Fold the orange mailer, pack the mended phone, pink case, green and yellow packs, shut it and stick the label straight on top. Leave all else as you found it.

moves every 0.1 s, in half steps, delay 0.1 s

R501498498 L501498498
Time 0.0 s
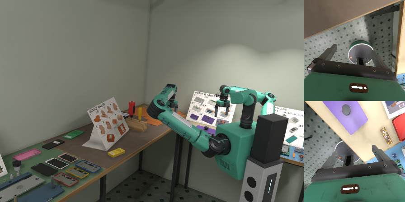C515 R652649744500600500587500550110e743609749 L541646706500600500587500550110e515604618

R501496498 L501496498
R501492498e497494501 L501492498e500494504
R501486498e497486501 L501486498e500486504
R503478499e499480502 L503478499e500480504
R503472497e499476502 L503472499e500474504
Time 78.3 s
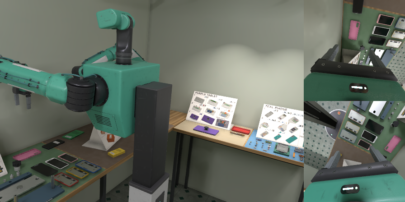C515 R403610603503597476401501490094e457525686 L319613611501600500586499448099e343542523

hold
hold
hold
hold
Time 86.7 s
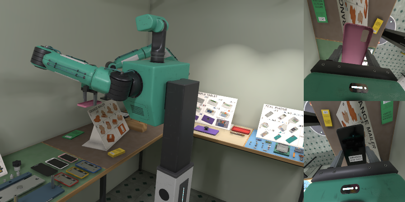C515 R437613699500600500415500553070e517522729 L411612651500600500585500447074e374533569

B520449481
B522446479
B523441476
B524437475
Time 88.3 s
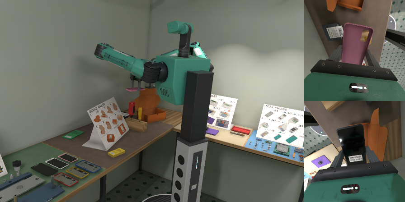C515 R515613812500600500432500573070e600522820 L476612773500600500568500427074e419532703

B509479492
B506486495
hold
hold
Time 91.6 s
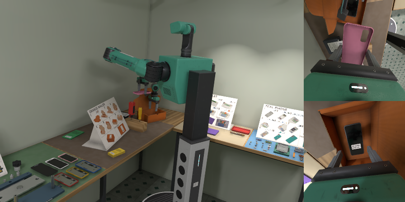C515 R519666824500600500435499576080e599557831 L490628792500600499567499426074e434544728

R598402486500510500500e606438504 L552584565e563564570
R601404483501512498500e613444497 L551586563e565570564
R600404485499512497500e614450488 L548586564e569572559
R600404485499512497500e618454477 L547588566e580576553
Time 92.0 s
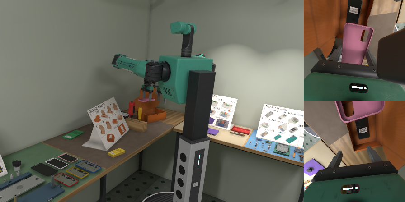C515 R540645822499600501442499581080e624543830 L501647807500600499567499426074e449558742

R600408485499512497500e619462469 L547586567502502501500e586578549
R600406485498512499500e627482459 L549586568e595580543
R594412485498510499500e622506455 L545580560e598576536
R558446488e571512472 L529548535
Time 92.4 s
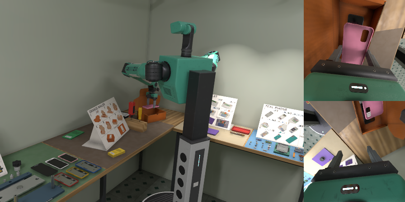C515 R561625819499600500449499586080e653539820 L512667821500600498566499425074e469575751

R517480494e520506493
L494500500503500499500
hold
hold
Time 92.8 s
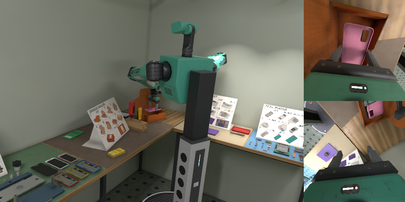C515 R566620818500600500450500587080e655540819 L514671825500600500566500425074e471576752

hold
R508498497 L506496496
R508498497 L504496495
R503498497 L501496496
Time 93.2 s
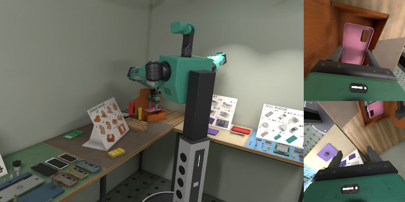C515 R566620818500600499450500587080e656540819 L514671825500600500566500425074e471576752

hold
hold
hold
L498530495
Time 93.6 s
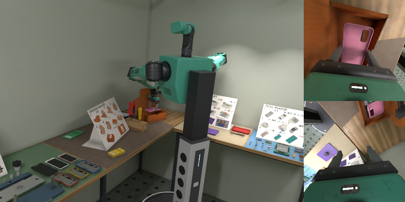C515 R567620818500600499450500587080e656540819 L515670825500600500566500425074e471576752

L496562494502500501500
L496574494
R495498492 L495570496
R468496460 L497552497e530536499
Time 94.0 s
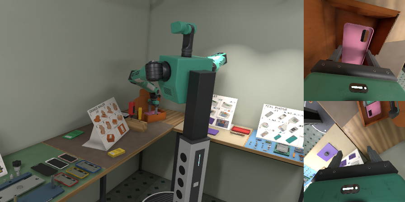C515 R567620818500600499450500587080e656540819 L514684824500600500566500425074e476587750

R440494423 L500530496502500501511
R425494406501502498500e394474536 L499510497
R423494406e389472532 L495496496
R427494407500500500500e385482524 L500464496
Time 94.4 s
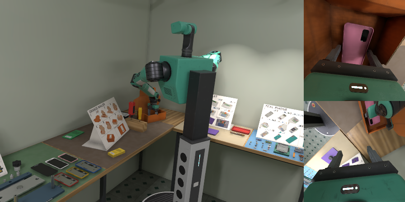C515 R554619803500600500451500587080e635535826 L514690824500600500566501425085e478589750

R428494408e380484516 L501432496
R430494410 L501418496
R427494407 L497416492498500499500
R425494406500500500500 L480410479
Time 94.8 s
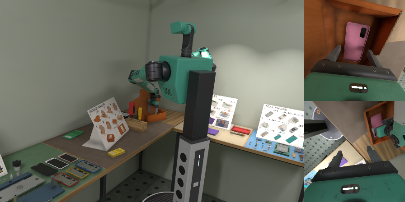C515 R537619783500600500451500587080e607532828 L514676824499600501566501425085e470578751

R427494407e372494482 L460408465500498500504e432430482
R425494406e375494473 L444404450500496500500e419422466
R433494414e388498467 L435404441498496499503e413428458
R461496446 L433404440498496499500e417432448
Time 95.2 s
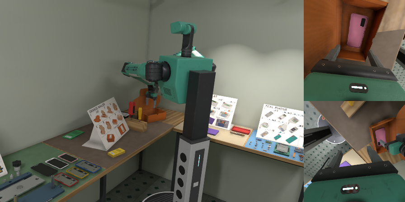C515 R522618766501600501451500587080e585530825 L506658818499600501567501426089e458565747

R488498480e484502496 L433404442498496499500e424434442
Re503506503 L434410449e433442440
L429416457498496499505e437450437
L420424469e449460444
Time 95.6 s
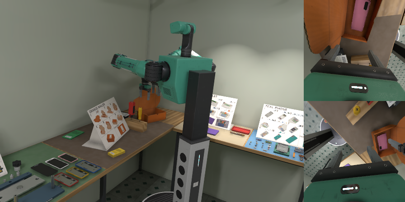C515 R517617760500600500451500587080e576530822 L489635805500600501569501428097e437547731

R499498497 L409432480498496499500e459466450
L402444498
L394454513500496500505
L391462526499496502500
